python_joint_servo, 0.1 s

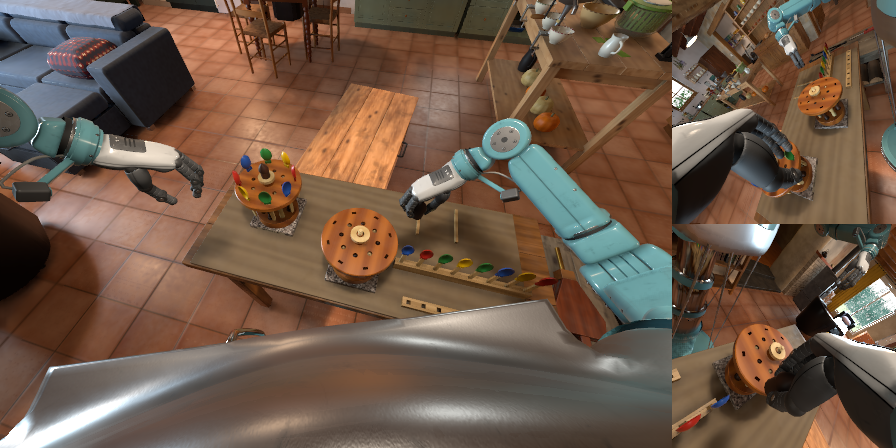R joints 23 46 -21 104 83 -85 -61, 385 -247 310, 5 -1 -100, 2 100 0, 19, tips 15 27 124, 21 62 125, 4 59 125. L joints 44 60 -34 112 91 -76 -28, 407 249 425, 0 0 -100, -39 92 0, 28, tips 15 -25 125, 22 -68 126, 4 -68 125. Torso joints 519. Base. Camera 87 -9 781, 52 -7 -85, -13 -99 0
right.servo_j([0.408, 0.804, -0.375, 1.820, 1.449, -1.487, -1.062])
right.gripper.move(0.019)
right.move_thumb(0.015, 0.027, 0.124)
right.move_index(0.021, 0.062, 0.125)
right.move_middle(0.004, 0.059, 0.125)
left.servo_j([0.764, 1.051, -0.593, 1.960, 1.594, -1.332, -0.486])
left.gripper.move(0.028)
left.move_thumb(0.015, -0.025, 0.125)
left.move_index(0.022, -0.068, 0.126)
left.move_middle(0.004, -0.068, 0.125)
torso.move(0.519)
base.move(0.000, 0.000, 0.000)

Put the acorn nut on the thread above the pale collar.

right.servo_j([0.492, 0.684, -0.502, 1.795, 1.399, -1.522, -1.139])
right.gripper.move(0.005)
right.move_thumb(0.016, 0.043, 0.120)
right.move_index(0.020, 0.051, 0.122)
right.move_middle(0.005, 0.055, 0.123)
left.servo_j([0.763, 1.052, -0.592, 1.961, 1.596, -1.331, -0.486])
left.move_thumb(0.015, -0.024, 0.125)
left.move_index(0.021, -0.068, 0.126)
